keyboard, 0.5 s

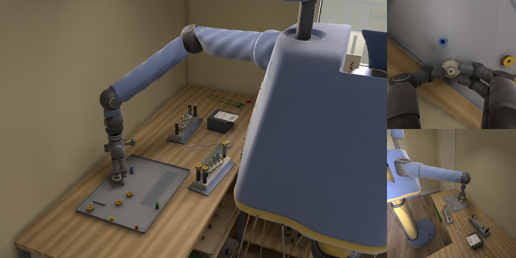R -325 1093 1492, 0 100 0, 30 0 -96, 22, tips 0 -23 158, 15 22 160, -15 22 160. Base. Camera 1127, 0 50 87, 100 -1 0

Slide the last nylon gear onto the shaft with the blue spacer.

> a2 f21 w1 x1
